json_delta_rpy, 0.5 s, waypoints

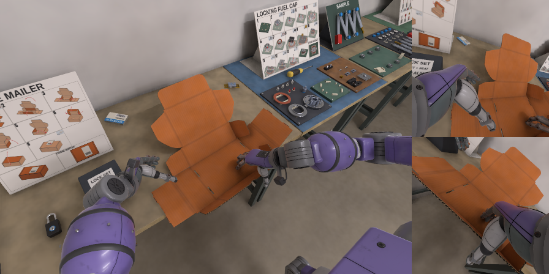R 401 -37 840, -5 -1 -100, 97 24 -5, 96, tips 15 -8 123, 21 104 125, 4 103 125, -13 104 122. L 538 224 932, -16 -79 -59, -95 -4 31, 96, tips 15 12 123, 21 -105 124, 4 -106 125, -12 -107 122. Base. Camera 183 341 1520, 51 -39 -77, -57 -82 3

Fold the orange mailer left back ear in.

{"right": {"position": {"x": -6.7, "y": -1.7, "z": -11.0}, "rotation": {"roll": -0.6, "pitch": 2.5, "yaw": 0.0}, "grip": 0.86, "thumb": {"thumb_x": 0.1, "thumb_y": -0.7, "thumb_z": 0.2}, "index": {"index_x": 0.0, "index_y": -0.3, "index_z": -0.4}, "middle": {"middle_x": 0.3, "middle_y": -14.5, "middle_z": 2.0}, "ring": {"ring_x": 0.0, "ring_y": 0.1, "ring_z": 0.0}}, "left": {"position": {"x": 16.6, "y": -19.6, "z": -47.3}, "grip": 0.92, "thumb": {"thumb_x": -0.1, "thumb_y": -7.7, "thumb_z": 2.1}, "index": {"index_x": 0.0, "index_y": 6.1, "index_z": 2.6}, "middle": {"middle_x": 0.0, "middle_y": 5.4, "middle_z": 0.5}, "ring": {"ring_x": 0.0, "ring_y": 5.3, "ring_z": 0.0}}, "base": {"forward": 0.0, "left": 0.1, "turn_left": 0.0}}
